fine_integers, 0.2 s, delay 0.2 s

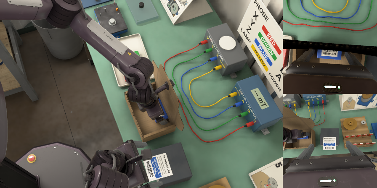R 466 -157 202, 59 8 -80, 13 -99 0, 110. L 562 70 32, 34 4 -94, 13 -99 0, 104. Base. Camera 385 -351 1142, 11 40 -91, 97 -24 1
46626,-15725,20211,-29365,-1840,-9760,11000,56187,7000,3179,-30666,-1986,-5355,10413,0,0,0

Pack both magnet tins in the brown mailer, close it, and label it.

46637,-15718,20212,-29359,-1838,-9758,11000,54614,7518,7678,-30781,-1240,-5374,10413,-8,-12,0
